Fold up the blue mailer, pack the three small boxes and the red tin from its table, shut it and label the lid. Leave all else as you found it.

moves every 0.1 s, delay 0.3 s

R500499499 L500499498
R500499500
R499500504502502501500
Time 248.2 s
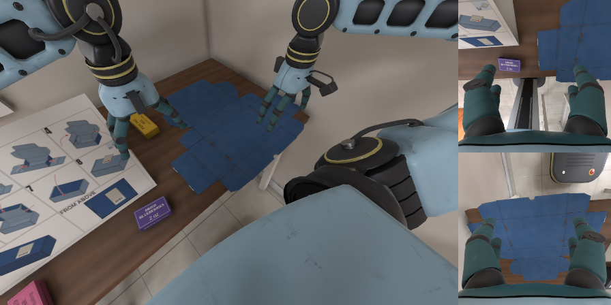C555 R535579339500600500422500437112t519434631i519566631m481566631r481434631e599518296 L457571313500600500578500563112t519566631i519434631m481434631r481566631e412529253 E461555

R498501511506505502500 L500500499
R496501521510508504500e502507504
R495500533515511506500e503511506
R492499544519515509500e503514509
R491496554524518511500e503514509
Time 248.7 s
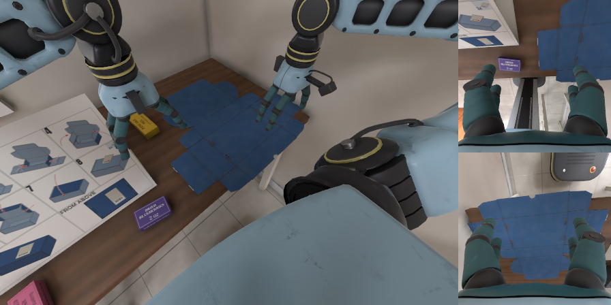C555 R535579340499600502421500439112t519434631i519566631m481566631r481434631e599518297 L457571313500600500578500563112t519566631i519434631m481434631r481566631e412529253 E461555

R488492562527520515500e503517511
R485487569531521519500e503520512
R483480574533521524500e502523514
R479473575535519528500e502523514
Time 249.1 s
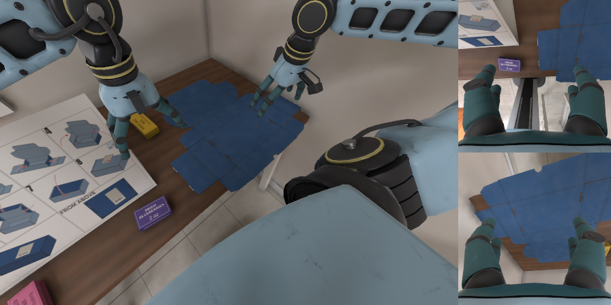C555 R533580351494598517414503449112t519434631i519566631m481566631r481434631e600522299 L457571313500600500578500563112t519566631i519434631m481434631r481566631e412529253 E461555

R475465574536516532500e500526517
R469458568536511536500e498527518
R462453558535505538500
R454451545533498539500
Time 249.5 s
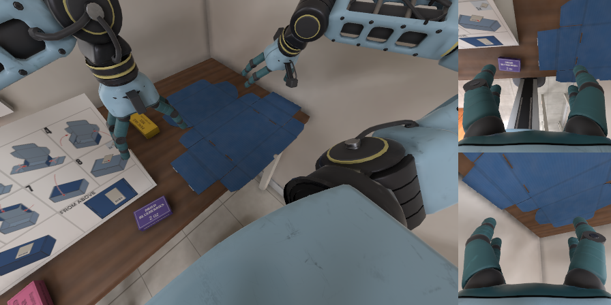C555 R527574378480582554404494474112t519434631i519566631m481566631r481434631e600529304 L457571313500600500578500563112t519566631i519434631m481434631r481566631e412529253 E461555

R446452529530489538500
R438458512526480536500
R431467494521472531500
R425481477515465523500
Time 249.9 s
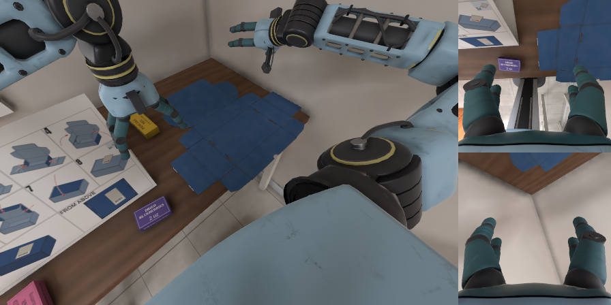C555 R516560400461543581410465476112t519434631i519566631m481566631r481434631e599538310 L457571313500600500578500563112t519566631i519434631m481434631r481566631e412529253 E461555

R422497462509459514500
R423515450504456503500
R429533444500457493500
R439549443498460482500e472513523
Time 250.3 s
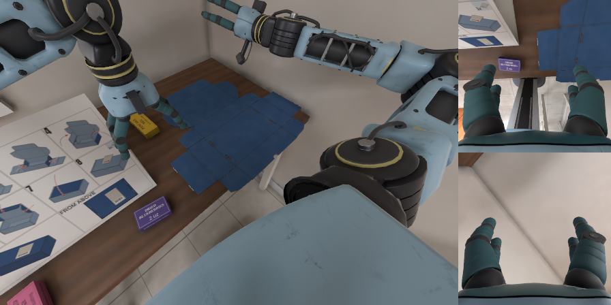C555 R494547402432504573437446444112t519434631i519566631m481566631r481434631e595547318 L457571313500600500578500563112t519566631i519434631m481434631r481566631e412529253 E461555

R452563447496465471500e472512521
R468575458496473462500
R485580473497482457500
R501578490499492454500
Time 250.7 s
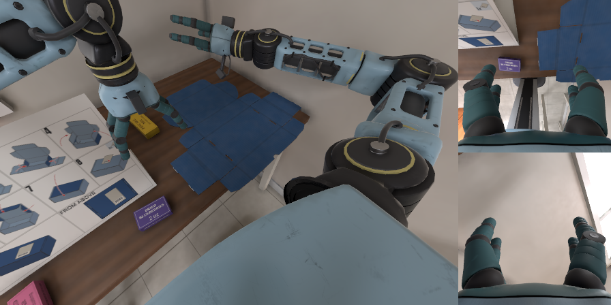C555 R472553387408501540466447422112t519434631i519566631m481566631r481434631e587552326 L457571313500600500578500563112t519566631i519434631m481434631r481566631e412529253 E461555

R513570506502501453500
R523559520505509455500
R529545531509515458500
R532531537512519463500
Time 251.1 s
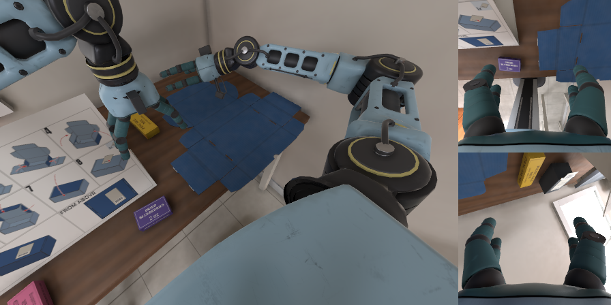C555 R462577374408539511471456415112t519434631i519566631m481566631r481434631e579555332 L458571313500600500578500563112t519566631i519434631m481434631r481566631e412529253 E461555

R533518540514522468500
R531507539516522473500
R528498536516522479500
R524492530515519483500
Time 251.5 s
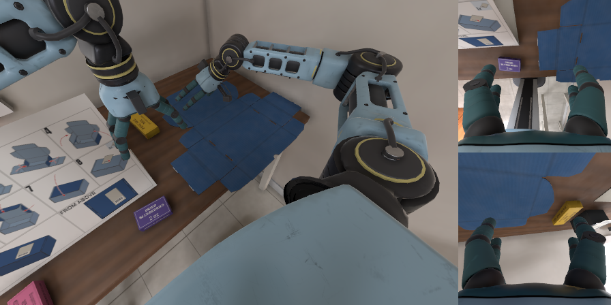C556 R471599382443579523445484418112t519434631i519566631m481566631r481434631e571554336 L458571313500600500578500563112t519566631i519434631m481434631r481566631e412529253 E461555

R520490524513516488500
R514491517511512491500
R509493511508508495500
hold
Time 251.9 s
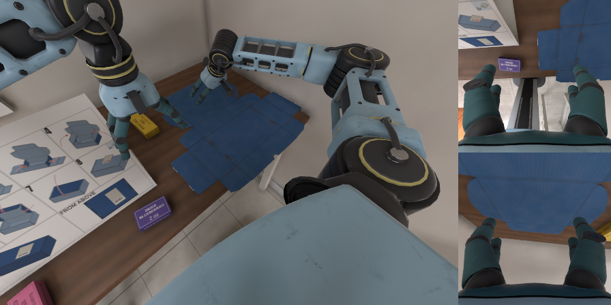C556 R481601395474584547426514434112t519434631i519566631m481566631r481434631e566553338 L458571313500600500578500563112t519566631i519434631m481434631r481566631e412529253 E461555

R501497501
hold
hold
R500499498
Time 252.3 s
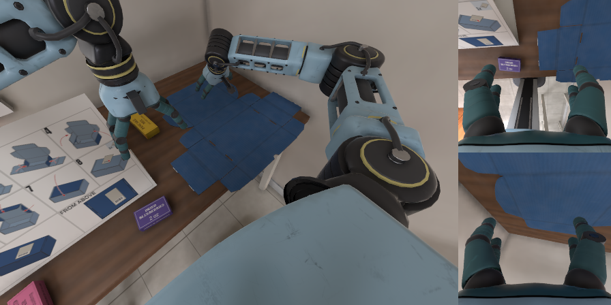C556 R486599400485581556421525444112t519434631i519566631m481566631r481434631e564552339 L458571313500600500578500563112t519566631i519434631m481434631r481566631e412529253 E461555

hold
B498498500
B489491499
B477481497
B467471496
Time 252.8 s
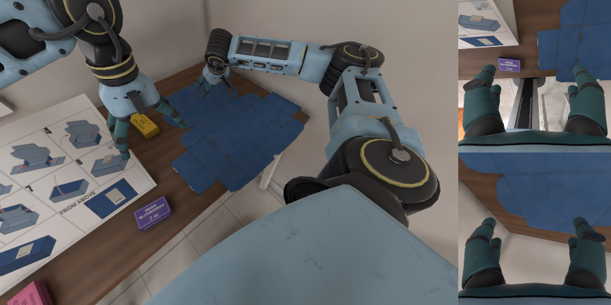C556 R486598400486581557421526444112t519434631i519566631m481566631r481434631e564552339 L458571313500600500578500563112t519566631i519434631m481434631r481566631e412529253 E461555

B460465495
R503499500500500500500 B458464495
L499500500 B461467496
B469473497
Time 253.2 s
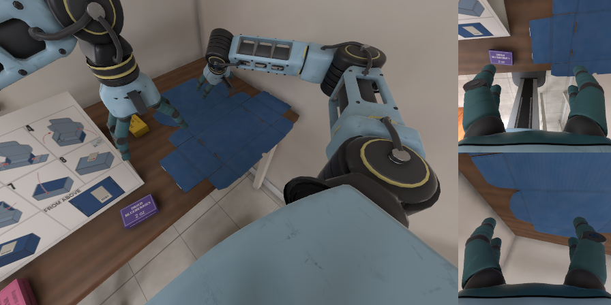C556 R487598400486581557421526444112t519434631i519566631m481566631r481434631e566552338 L459571313500600500578500563112t519566631i519434631m481434631r481566631e414529253 E461555

B481483498
R497500499 B493493499
hold
hold
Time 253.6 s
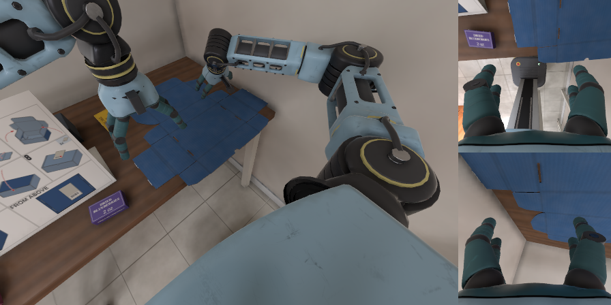C555 R485598400486581557421526444112t519434631i519566631m481566631r481434631e561552340 L457571313500600500578500563112t519566631i519434631m481434631r481566631e409529253 E461555

hold
hold
hold
hold
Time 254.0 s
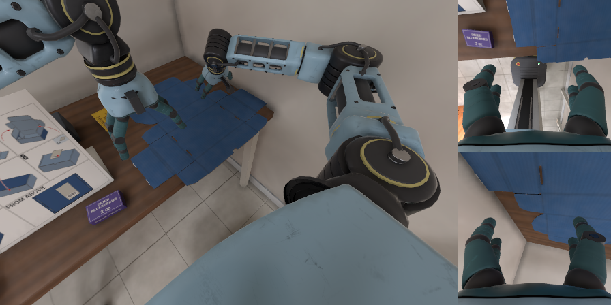C556 R486599400487581557421526444112t519434631i519566631m481566631r481434631e564552339 L457571313500600500578500563112t519566631i519434631m481434631r481566631e413529252 E461555

hold
Rt500508500i500492500m500492500r500508500 L484510492500487500500t500492500i500508500m500508500r500492500
Rt500512500i500488500m500488500r500512500 L470520485499473500500t500488500i500512500m500512500r500488500
Rt500511500i500489500m500489500r500511500 L455532478498460501500t500488500i500512500m500512500r500488500
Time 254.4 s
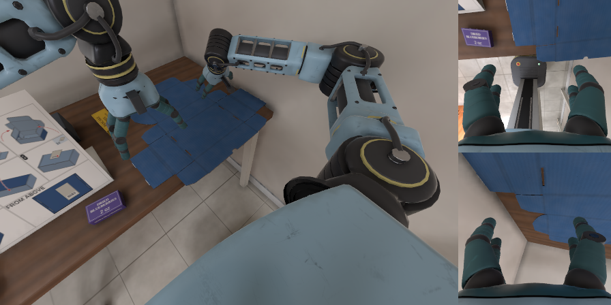C555 R486598400486581557421526444112t519434631i519566631m481566631r481434631e564552339 L458571313500600500578500563112t519566631i519434631m481434631r481566631e412529253 E461555

Rt500511500i500489500m500489500r500511500 L446538474498454500500t500489500i500511500m500511500r500489500
Rt500511500i500489500m500489500r500511500 L442542472498450501500t500498501i500503501m500503501r500496501
Rt500511500i500489500m500489500r500511500 L442543471499449501500t500487501i500520501m500520501r500480501
R501499499t500511500i500489500m500489500r500511500 L443542469499448501500t500497499i500503499m500503499r500496499
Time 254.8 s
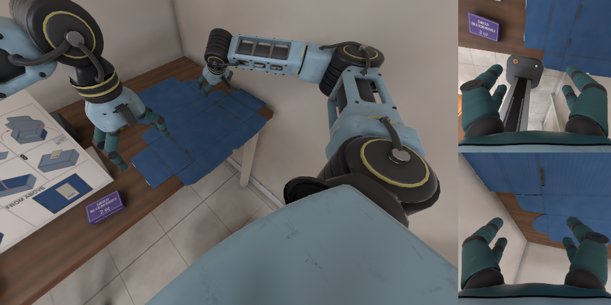C556 R486598400486581557421526444093t519446631i519555631m481555631r481445631e564552339 L448578309500600499556501583092t519554631i519446631m481446631r481555631e406531248 E461555

Rt500511500i500489500m500489500r500511500 L444539469500447501500t500499499i500501499m500501499r500499499
Rt500511500i500489500m500489500r500511500 L445537469501448501500t500496499i500506499m500506499r500494499
Rt500512500i500489500m500489500r500511500 L448535471501452501500t500501500i500499500m500499500r500502500
Rt500512500i500488500m500488500r500512500 L458534476501462501500t500501500
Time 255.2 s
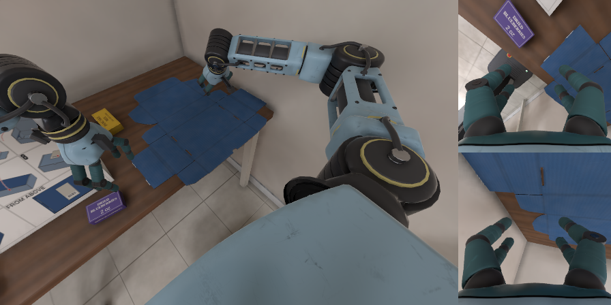C555 R486598400486581557421526444067t519460631i519542632m481542632r481458632e564552339 L429592300500600498502502600073t519545632i519456632m481456632r481543632e393537235 E461555

Rt500513500i500488500m500488500r500512500 L470531482501473501500
Rt500513499i500487499m500487499r500513499 L484522489501484501500i500497499m500497499
Rt500506499i500487499m500487499r500513499
Rt500505500i500494500m500494500r500506500 L498503498
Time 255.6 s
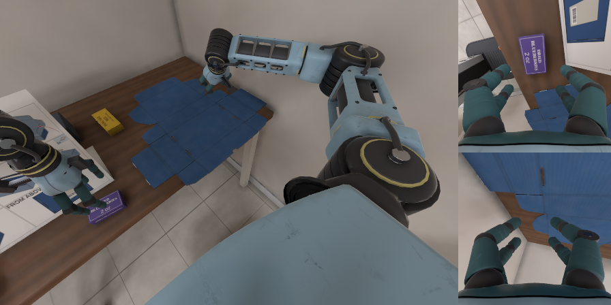C555 R486598401486581557421526444039t519474632i519529632m481529632r481471632e565552339 L413604292501600500452501588075t519546631i519455632m481455632r481545632e386542222 E461555

Ri500495500m500495500r500505500
Rt500503500i500496499m500496499r500504499
Rt500508497i500487496m500487496r500513496
Rt500500499i500498500m500498500r500502500
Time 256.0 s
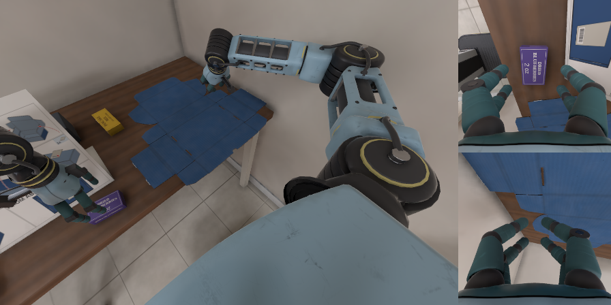C555 R486598401486581557421526444018t519483631i519518631m481518631r481482631e564552339 L410608290500600500443500582077t519547631i519453631m481453631r481546632e385544218 E461555

Rt500498501
R500498498
Ri500503501m500503501r500497501
hold
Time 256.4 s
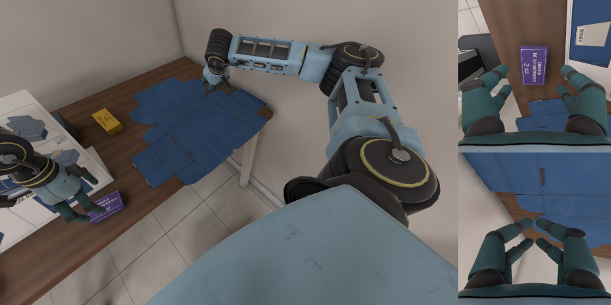C555 R486598400486581557421526444007t519488630i519511630m481511630r481489630e564552339 L410608290500600500444500583077t519547631i519453631m481453631r481546632e385544218 E461555

R501499498
hold
hold
hold
R500499499 L500514498e500502501
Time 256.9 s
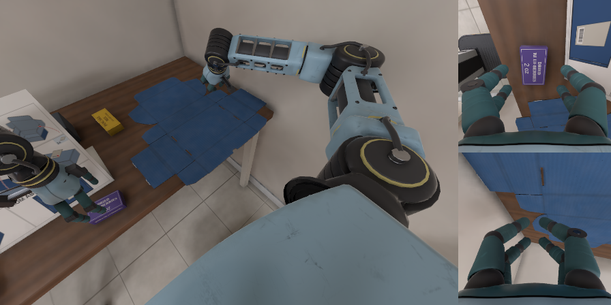C555 R486598400486581557421526444013t519485631i519514631m481514631r481486631e564552339 L410608290500600500444500583077t519547631i519453631m481453631r481546632e385544218 E461555

L500528498t500495499i500507500m500507500r500496499
L500539498t500489499i500513500m500513500r500490499
L500540498t500488500i500513500m500513500r500489499
L501532498t500487500i500512500m500512500r500488500
L501522498t500488500i500512500m500512500r500488500
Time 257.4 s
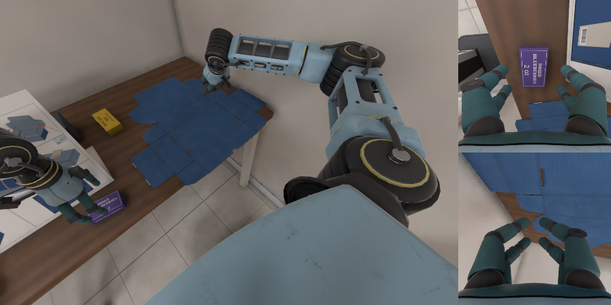C555 R486598400486581557421526444013t519485631i519514631m481514631r481486631e565552339 L410612290500600500444500583075t519546631i519454631m481454631r481546632e384545218 E461555

Lt500498500i500503500m500503500r500488500
L500506499t500497499i500505499m500505499r500496499
Lt500492499i500513498m500513498r500489498
Lt500486497i500521495m500522495r500482496
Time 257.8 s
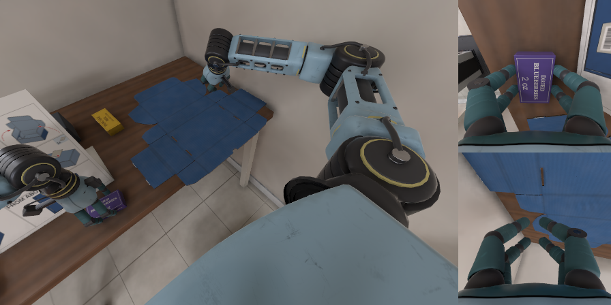C555 R486598400486581557421526444013t519485631i519514631m481514631r481486631e565552339 L410623290500600500444500583051t519533631i519466631m481467631r481534631e385549220 E461555

Li500522495m500522495r500481496
hold
hold
L497491496
L491483491
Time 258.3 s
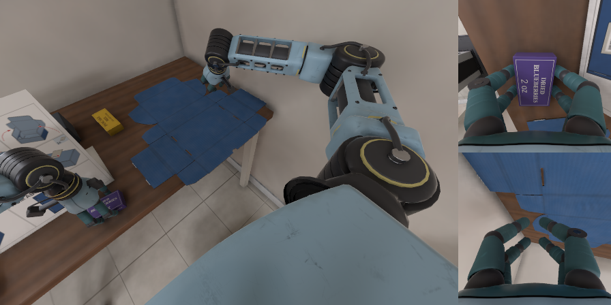C555 R486598400486581557421526444013t519485631i519514631m481514631r481486631e564552339 L410624290500600500444500583049t519532631i519467631m481467631r481533631e385550220 E461555

L479482479
L467487466
L457494457
L453497453
L452499453
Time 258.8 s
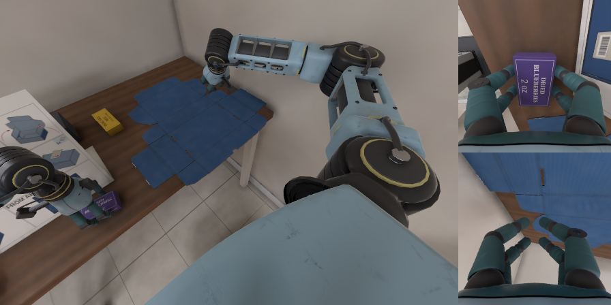C556 R486598400486581557421526444013t519485631i519514631m481514631r481486631e565552339 L409621288500600500444500583049t519532630i519467631m481467631r481532631e384548216 E461555

L453500454
L459505460e504502460
L468510467t500490498i500516497m500516497r500486497e504502471
L480513479t500497499i500505499m500505499r500495499e503501485
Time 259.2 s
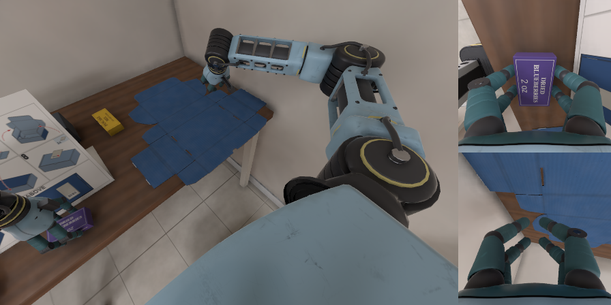C555 R486598400486581557421526444013t519485631i519514631m481514631r481486631e565552339 L393619274500600501444499583049t519532630i519467631m481467631r481532631e382549199 E461555

L490512489t500501500i500499500m500499500r500501500
L496508496t500503500i500497500m500497500r500503500
Lt500505500i500495500m500495500r500505500
Lt500509500i500491500m500492500r500509500
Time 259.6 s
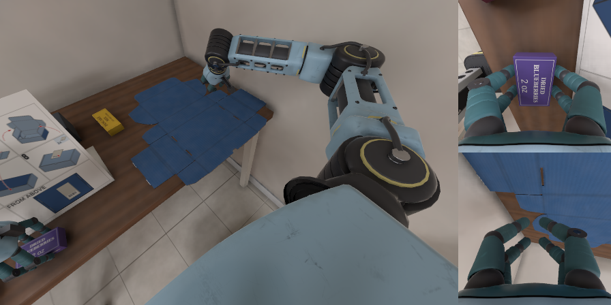C555 R486598400486581557421526444013t519485631i519514631m481514631r481486631e565552339 L382621263500600501444499583049t519533630i519467631m481467631r481533631e383550187 E461555

L501499499t500507500i500493500r500507500
L501496499i500496500m500496500
L501490500t500500501r500501500
L501478500
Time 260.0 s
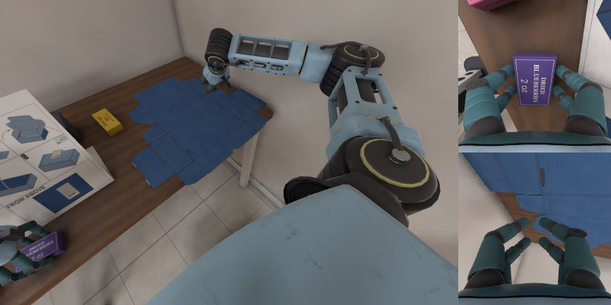C555 R486598400486581557421526444013t519485631i519514631m481514631r481486631e565552339 L380624261500600500444500583060t519539630i519462631m481462631r481538631e383550187 E461555

L502468502t500505500i500494500m500494500r500506500
L508467515501501502500t500506500
L516473531503503503500
L526481547504505504500
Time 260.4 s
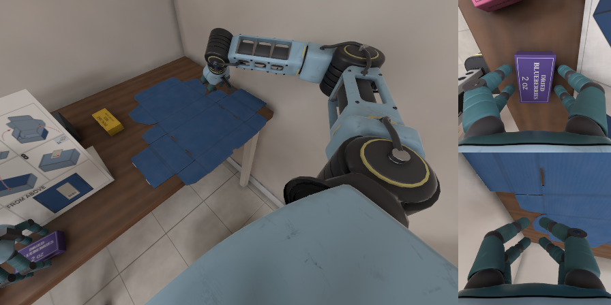C555 R486598400486581557421526444013t519485631i519514631m481514631r481486631e565552339 L381622261500600500444500583068t519542631i519458631m481458631r481542631e383549186 E461555

L534486556505506505500
R501501501 L541487559506506507500m500499500e500489556
R502502504 L545487559507506508500
R506508514499500500500 L549486557507506509500
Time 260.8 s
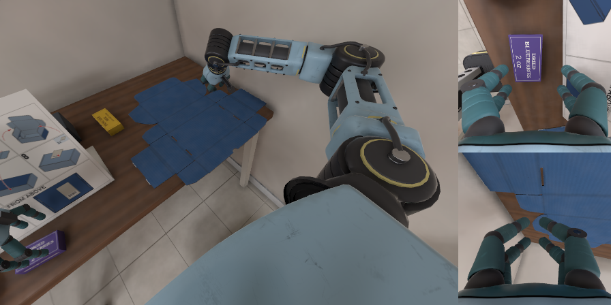C555 R486598400486581557421526444013t519485631i519514631m481514631r481486631e565552339 L384612270497600503446496584079t519548631i519453631m481453631r481547631e382546192 E461555

R510514525 L550487556507505509500
R513519534498500499500 L549487558508502509500
R514522537 L545489560509499509500
R515523537 L534493565511494509500e529495561
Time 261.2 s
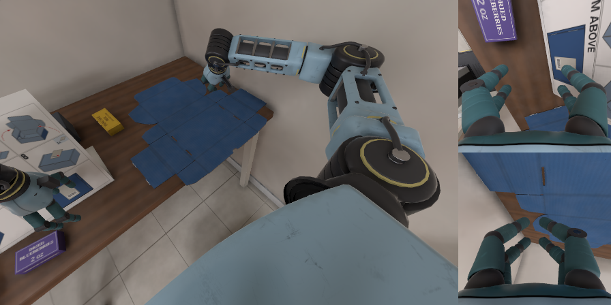C555 R487599402486581557421526444013t519485631i519514631m481514631r481486631e564552339 L398608289489599509452487587079t519548631i519453631m481452631r481548631e383543211 E461555

R515523537 L523499568513491508500e532499557
R517521537502500500500 L509505571515488507500
R516521537502500501500 L498511572515487506500
R515522533503500501500 L489516570515487504500
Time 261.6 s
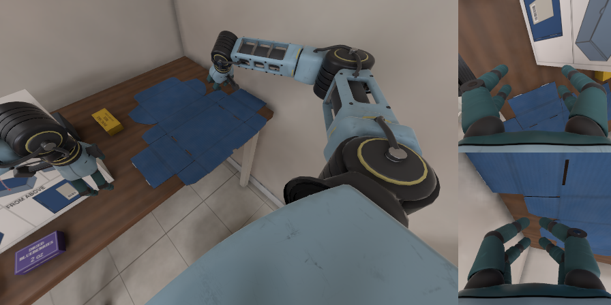C555 R491606413487582555421525444013t519485631i519514631m481514631r481486631e561555340 L412604309479596517454475585079t519548631i519452631m481452631r481548631e390541231 E461555

R512523527 L485521567515488503500
R509516517 L484525557514490502500
R505508508502500500500 L485526544511492501500
L489519527508495501500
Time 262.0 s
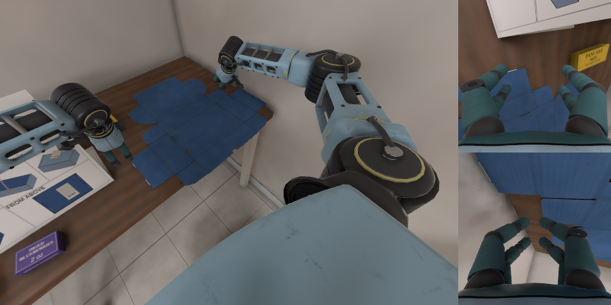C556 R495614425487582556421525444013t519485631i519514631m481514631r481486631e557558340 L413607332469591527445460574079t519548631i519452631m481452631r481548631e401544247 E461555

hold
R500499498
hold
hold
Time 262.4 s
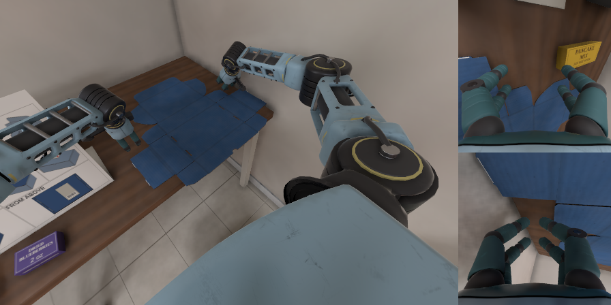C556 R498618430486581557421526444013t519485631i519514631m481514631r481486631e554560340 L409615349465588533439452563079t519548631i519452631m481452631r481548631e412551256 E461555

hold
hold
hold
hold
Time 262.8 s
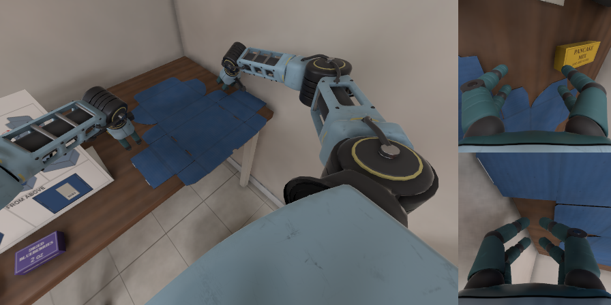C556 R498618430486581558421526444013t519485631i519514631m481514631r481486631e554560340 L408616350465587535439450561079t519548631i519452631m481452631r481548631e413552257 E461555

L499499498
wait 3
R500503497 L501504498
R501508497 L501509498
R501512496 L502513497
R501513497 L502514497
R501509497
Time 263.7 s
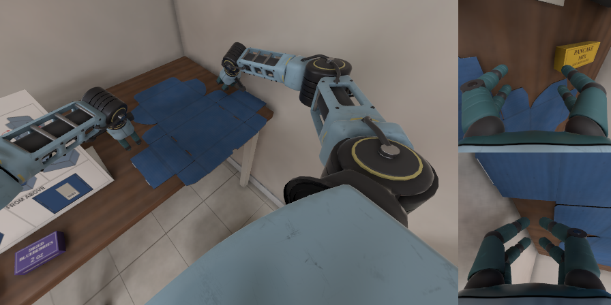C556 R498618430486581558421526444013t519485631i519514631m481514631r481486631e554560340 L408616350465587535439450561079t519548631i519452631m481452631r481548631e412552257 E461555

L501506498
Li500497500
Ri500504502 Lm500496500
Ri500505502 Li500495500m500495500
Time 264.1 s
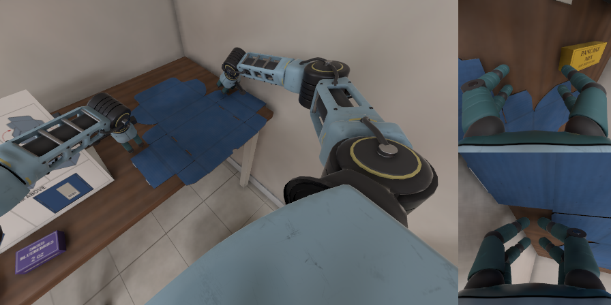C555 R498622430486580558421526444011t519485631i519512630m481514631r481486631e554561341 L409619350465587536439450561077t519548631i519455631m481455631r481548631e413554258 E461555

Ri500506503 Li500494500m500494500
R502503497i500507503 L501503498i500493500
R503502492i500508503 L505501494m500493500
R505501486 L509500488501501501500i500492500m500492500
R507500481500501500500i500510504 L511499480i500490500m500491500
